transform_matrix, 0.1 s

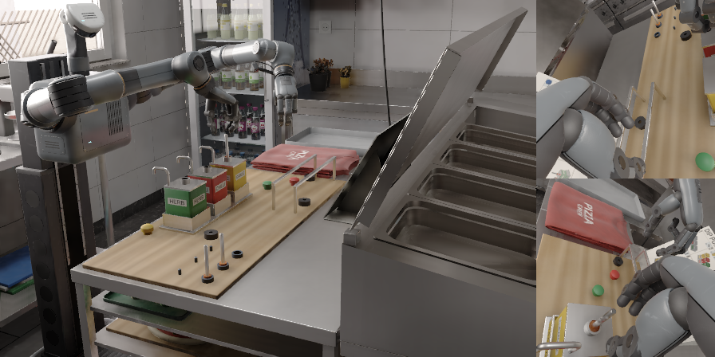R 507 75 244, -2 1 -100, 51 86 0, 36, tips 16 20 124, 26 73 125, 6 73 125, -13 40 67. L 624 254 241, -1 0 -100, -57 82 0, 36, tips 17 -21 124, 26 -73 124, 6 -73 124, -13 -40 67. Base. Camera 1389 -1451 649, -41 86 -31, 90 43 -2
right matrix: -0.858 0.513 -0.016 0.507 0.513 0.859 0.006 0.075 0.017 -0.003 -1.000 0.244; gripper: 0.036; thumb: 0.016 0.020 0.124; index: 0.026 0.073 0.125; middle: 0.006 0.073 0.125; ring: -0.013 0.040 0.067
left matrix: -0.825 -0.565 -0.008 0.624 -0.565 0.825 0.000 0.254 0.006 0.004 -1.000 0.241; gripper: 0.036; thumb: 0.017 -0.021 0.124; index: 0.026 -0.073 0.124; middle: 0.006 -0.073 0.124; ring: -0.013 -0.040 0.067
base: 0.000 0.000 0.000

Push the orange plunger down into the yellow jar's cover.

right matrix: -0.859 0.512 0.000 0.506 0.512 0.859 0.008 0.067 0.004 0.007 -1.000 0.245; thumb: 0.016 0.021 0.124; index: 0.026 0.074 0.125; middle: 0.006 0.074 0.125; ring: -0.013 0.040 0.066
left matrix: -0.825 -0.566 -0.007 0.624 -0.566 0.825 0.000 0.254 0.006 0.004 -1.000 0.241; index: 0.026 -0.073 0.125; middle: 0.006 -0.073 0.125
